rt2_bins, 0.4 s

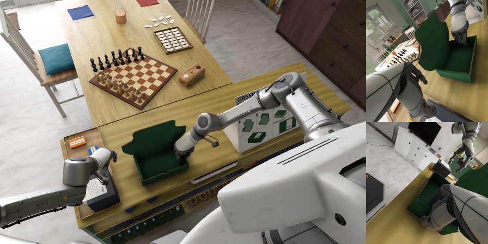R 500 -91 781, 0 0 -100, 0 100 0, 2, tips 16 38 134, 18 64 134, 7 49 67, -11 46 61. L 537 225 872, -1 -1 -100, -76 65 0, 40, tips 12 -12 134, 17 -90 136, 7 -47 81, -11 -44 71. Base. Camera 73 176 1779, 50 -29 -82, -43 -90 6

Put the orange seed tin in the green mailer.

0 128 128 145 128 128 128 217 127 122 128 127 135 128 128 126 137 128 127 134 189 160 128 129 129 174 156 128 128 128 128 128 128 128 128 128 128 128 128 128 128 128
